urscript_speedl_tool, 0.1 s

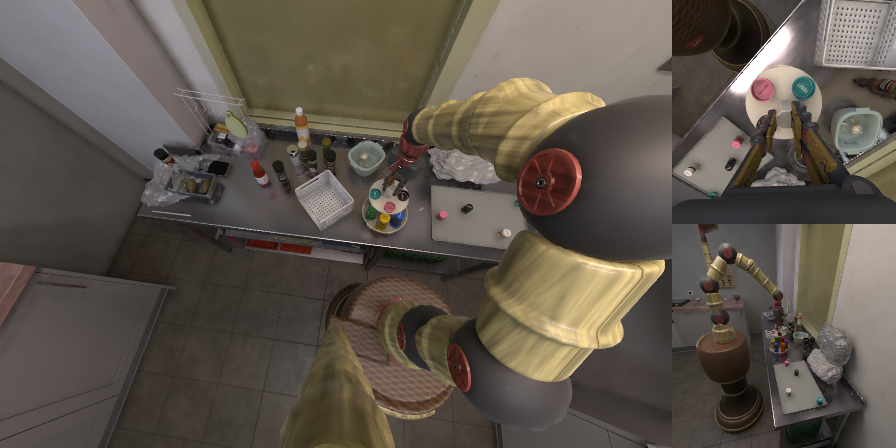R 198 685 398, -1 100 -1, -66 0 75, 23. Base. Camera 928, 0 93 36, 100 0 0

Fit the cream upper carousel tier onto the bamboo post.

speedl(in_tool([-0.028, -0.028, 0.041, 0.00, 0.00, 0.00]), a=5)
rq_move(254)
set_base([0.000, 0.000, 0.00])
